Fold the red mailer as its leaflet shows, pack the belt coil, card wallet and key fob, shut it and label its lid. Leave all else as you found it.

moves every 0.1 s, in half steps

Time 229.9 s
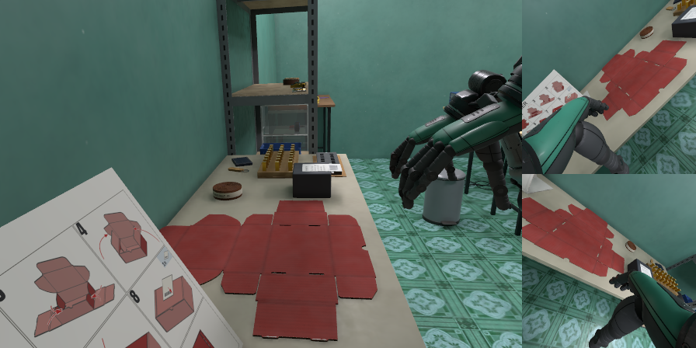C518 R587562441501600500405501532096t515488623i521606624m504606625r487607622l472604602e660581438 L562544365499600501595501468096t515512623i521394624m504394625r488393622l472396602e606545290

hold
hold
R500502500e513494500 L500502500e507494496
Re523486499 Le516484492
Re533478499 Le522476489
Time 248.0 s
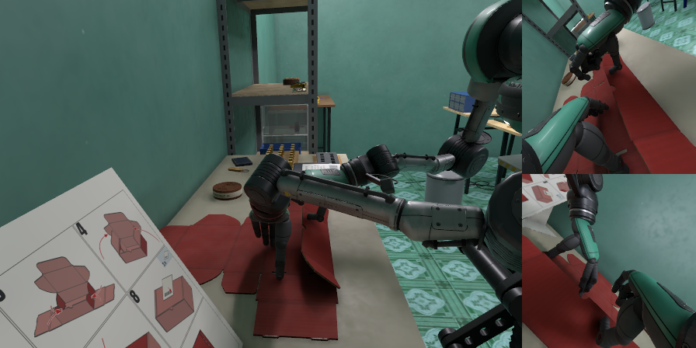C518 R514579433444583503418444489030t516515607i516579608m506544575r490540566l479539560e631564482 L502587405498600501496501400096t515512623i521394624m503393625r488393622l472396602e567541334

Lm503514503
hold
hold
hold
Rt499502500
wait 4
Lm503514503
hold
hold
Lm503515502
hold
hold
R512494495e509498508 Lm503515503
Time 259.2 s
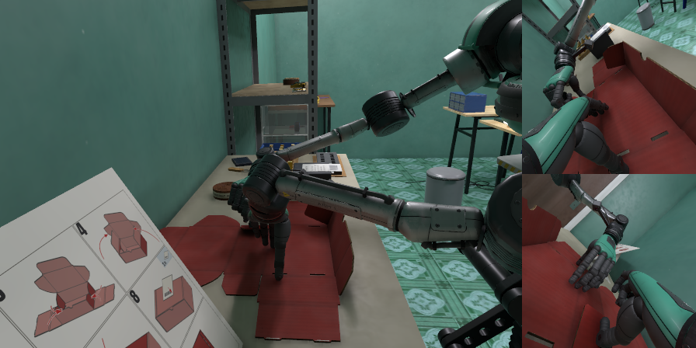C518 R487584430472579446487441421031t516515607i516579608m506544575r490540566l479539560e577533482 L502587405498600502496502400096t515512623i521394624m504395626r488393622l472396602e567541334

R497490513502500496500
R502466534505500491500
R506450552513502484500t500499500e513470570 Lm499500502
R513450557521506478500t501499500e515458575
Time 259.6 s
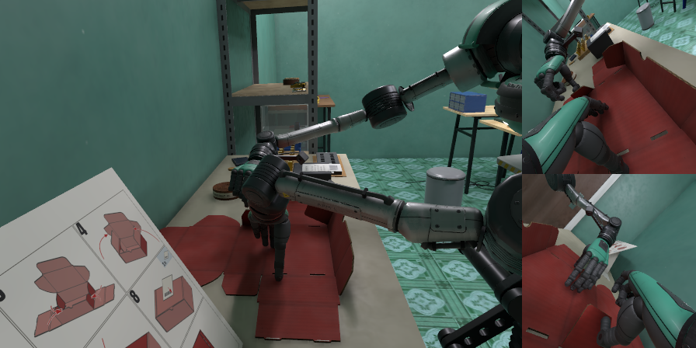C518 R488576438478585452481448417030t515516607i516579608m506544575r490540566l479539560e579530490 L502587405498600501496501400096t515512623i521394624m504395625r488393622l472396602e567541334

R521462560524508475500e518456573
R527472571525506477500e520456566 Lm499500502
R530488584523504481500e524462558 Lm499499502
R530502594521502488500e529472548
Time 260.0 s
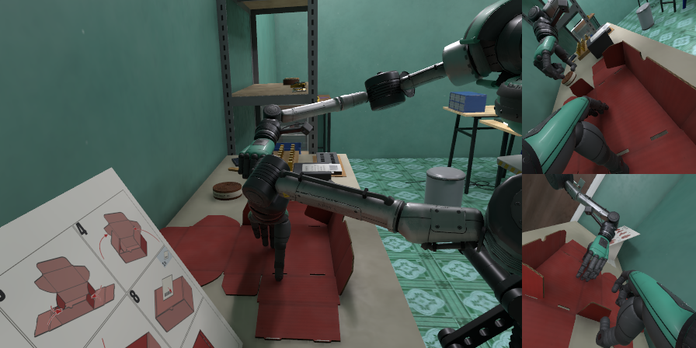C518 R496571455489594469470467410030t516516607i516579608m506544575r490540566l479539560e584520505 L502587405498600501496501400096t515512623i521394624m504394625r488393622l472396602e567541334

R534514599518500490500e534482542
R533518600516500494500e532484539
R529530592516500494500 Lm498499502
R523544579513500494500
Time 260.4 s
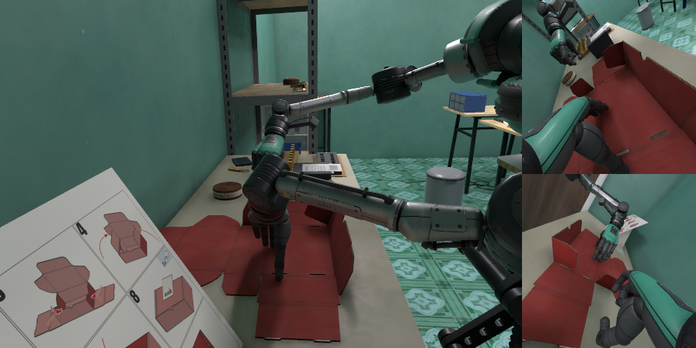C518 R504576476493598481469480407030t516516607i516579608m506544575r490540566l479539560e591517513 L502587405498600501496501400096t515512623i521394624m504394625r488393622l472396602e567541334

R515560560
R506572539503498497500 Lm499498503
R500560518
R495532507502500499500
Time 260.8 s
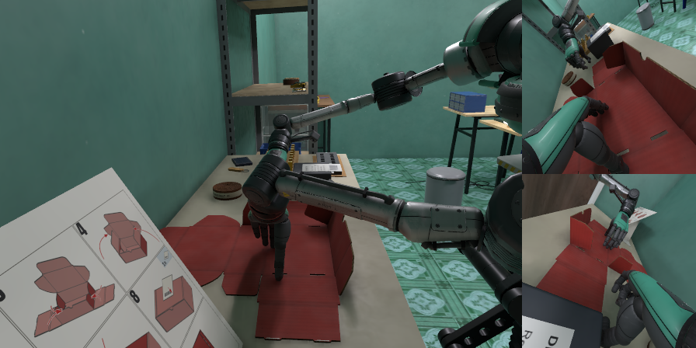C518 R506587483494598483469482407030t516516607i516579608m506544575r490540566l479539560e591521511 L502587405498600502496501400096t515512623i521394624m504395626r488393622l472396602e567541334

hold
R496504501 Lm498497501
hold
R498506501500494500500
R502512499500486500500
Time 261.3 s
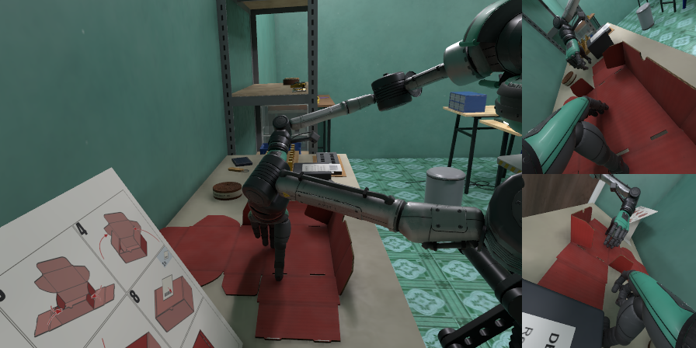C518 R506589483494598483471482406030t516516607i516579608m506544575r490540566l479539560e591522511 L502587404498600502496502400096t515512623i521394624m504394626r488393622l472396602e567541334

R503514497500480500500 Lm498497501
R503516497500476500500 Lm498497500
R500516497499482498500
R499520498499492498500
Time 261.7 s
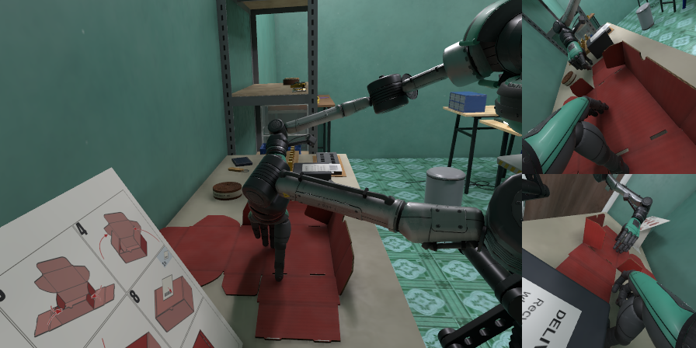C518 R507591482496598483484482403030t516516607i516579608m506544575r490540566l479539560e586523505 L502587404498600501496501400096t515512623i521394624m504394625r488393622l472396602e567541334

R497516497
R497512490502500499500
R496512483
R495512478 Lm499497502
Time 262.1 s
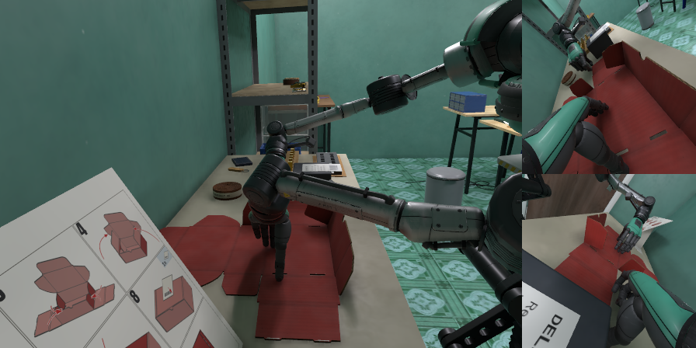C518 R507592480497599483485483403030t516516607i516579608m506544575r490540566l479539560e585523504 L502587404498600501496501400096t515512623i521394624m503394625r488393622l472396602e567541334

R496506483502500499500
R497500487506500498500e502488509
R497494487516498497500
R497490487526500497500
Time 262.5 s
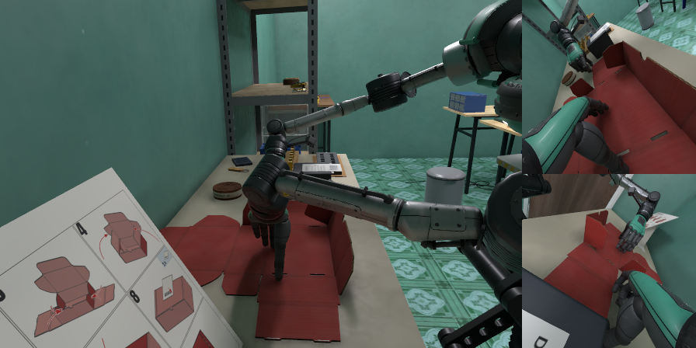C518 R507592479498599488485488402032t516514608i516579608m506544575r490540566l479539560e586521506 L502587405498600501496501400096t515512623i521394624m504395625r488393622l472396602e567541334

R497488484533500496500t500503499 Lm498495502
R497488484536500496500
R496490483536500496500t500504498 Lm498495501
R496492483537500495500t501505498
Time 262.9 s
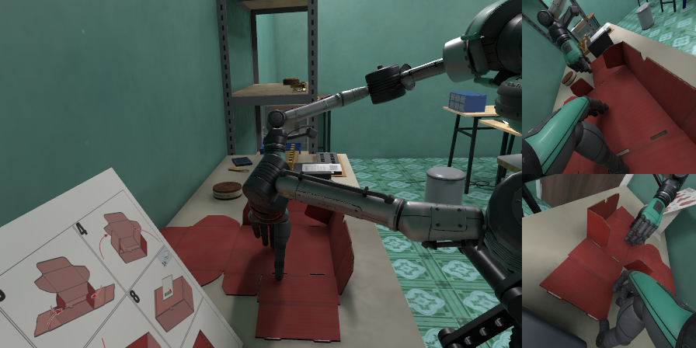C518 R507589478501599516486516402033t515513608i516579608m506544575r490540566l479539560e585515508 L502587405498600501496501400096t515512623i521394624m504394626r488393622l472396602e567541334

R494494484527500496500
R496496485513500497500 Lm498495501
Rt500505497 Lm498495501
R498504491500500500500t500506497
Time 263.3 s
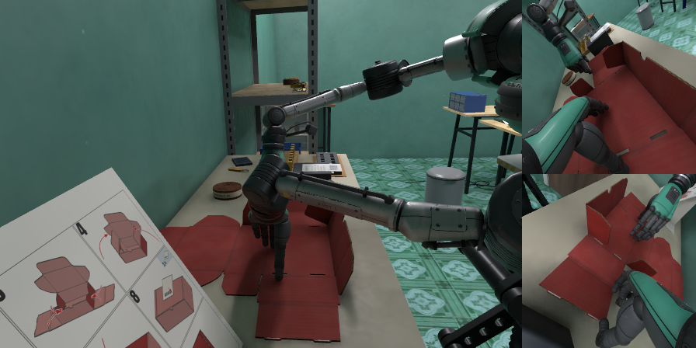C518 R507587478503596529486529405032t516514608i516579608m506544575r490540566l479539560e583513507 L502587404498600501496501400096t515512623i521394624m504394625r488393622l472396602e567541334

Rt500506496
hold
R497500490492500499500t500501499i501495500 Lm498494500
R495492488480502501500
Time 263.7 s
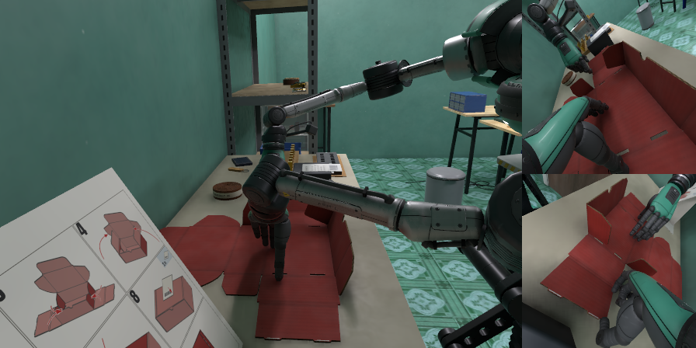C518 R507587478502596529486529405031t516515608i516578608m506544575r490540566l479539560e583513507 L502587405498600501496501400096t515512623i521394624m504394626r488393622l472396602e567541334

R497488490473502504500t499500500i501495500
R495486494470504504500i500495500 Lm498494501
R496488495468504503500i500495500
R495488497468504503500i501495500e513508510
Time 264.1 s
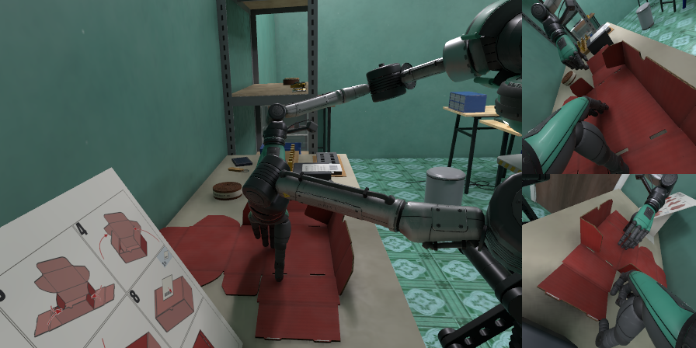C518 R506584477500600507483507402029t516513609i517570608m506544575r490540566l479539560e586515510 L502587404498600501496501400096t515512623i521394624m504393625r488393622l472396602e567541334

R495490497468504503500t500502499i501495500e512508508 Lm498495501
R495492497470504504500i501495500
R497492497468502503500i500495500
R497494497468502503500i500495500
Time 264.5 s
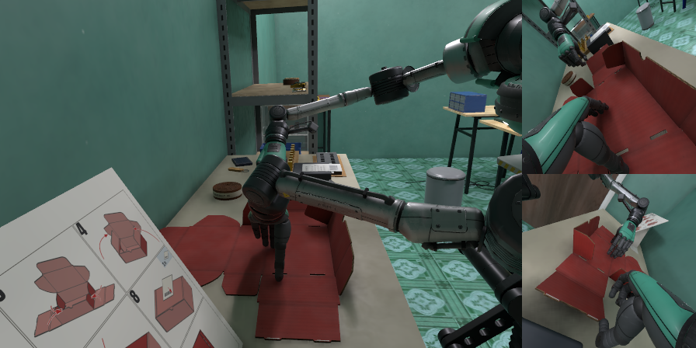C518 R506581476496599485480485403026t516513609i518564608m506544575r490540566l479539560e589518511 L502587404498600501496501400096t515512623i521394624m504394625r488393622l472396602e567541334

R496496495468504503500t500501500i500495500
R495496494468504503500i501495500
R495498494473504502500i501495500
R496500493479502499500i501495500
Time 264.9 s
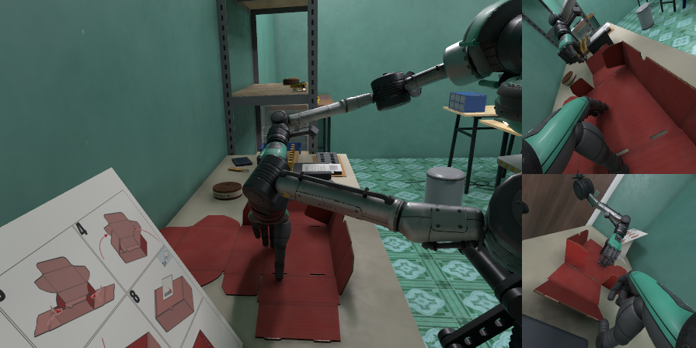C518 R506579476493594467479466408024t516512609i518559608m506543575r490540566l479539560e590522510 L502587404498600501496501400096t515512623i521394624m504394625r488393622l472396602e567541334

R497502490486502499500i500495500
R497504487493502498500i500495499
R496504485t500504500i500498499m500500499l500500499
R497506487499502498500t502513498i502492495m500500497r500500498l500500498
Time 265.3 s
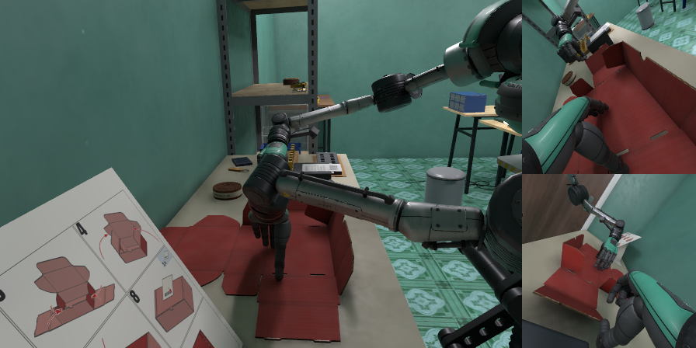C518 R506578475493592461477460411020t515513608i519553608m506543574r490540566l478539560e591523510 L502587405498600501496501400096t515512623i521394624m504394625r488393622l472396602e567541334

R497510487503500500500t502523495i503485489m500500497r500500497l501500497
R496512483511494501500t504528490i505479484m500500497r500500497 Lm499493501
R494510474523492499500t504524491i503485490m500500497r500500497l501501497
R493504467532496495500t503517495i502491496m500500497r500500497
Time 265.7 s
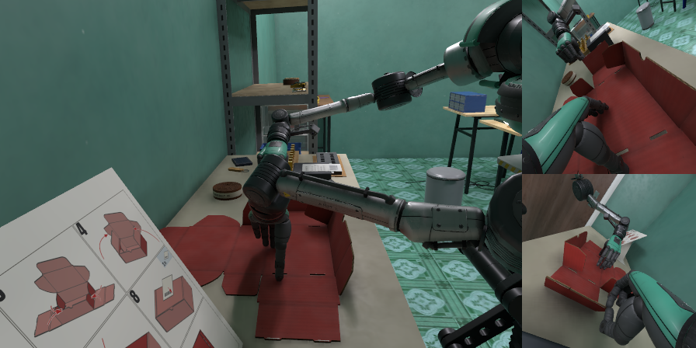C518 R506577473493595469479468407000t516531602i521542600m506544570r490540562l479539557e591521511 L502587404498600501496501400096t515512623i521394624m504394625r488393622l472396602e567541334

R492506462535500492500t504517494i503487492m500500497r500500497l501500498e486470501
R491512458532500492500t502500503i498508506m500500505r500500505l500499504
R491518458532500492500t503502503
R493524459532500492500t503502503 Lm499495500
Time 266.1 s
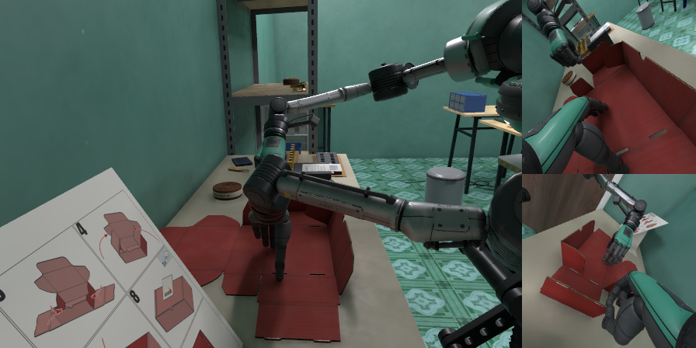C518 R505576466498600493479493403000t515536603i520547605m506543573r490540565l479539559e587515510 L502587404498600501496501400096t515512623i521394624m504393626r488393622l472396602e567541334

R494528461529500492500t502502503
R495532465523500494500t501502503
R497528477515500496500t501501504 Lm499496501
R498522494509500498500t501501503 Lm499497501
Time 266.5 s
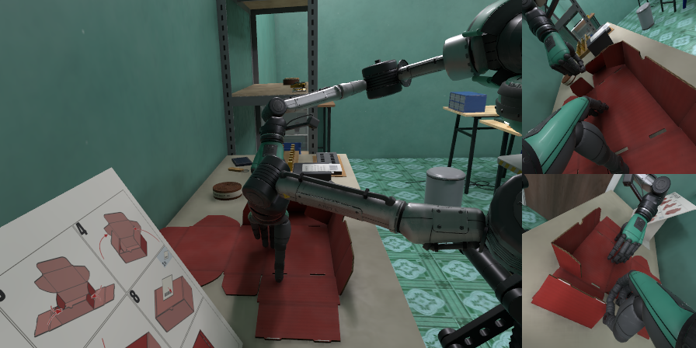C518 R504578458502599511479511403000t516542604i519552608m506544574r490540566l479539560e581513505 L502587404498600501496501400096t515512623i521394624m504392625r488393622l472396602e567541334

Rt501501503
Rt502501500i501495497
Rt503509494i503486490m500500497r500500498l500501498 Lm499497501
Rt504517488i505479483r500500497l501500497 Lm499497501
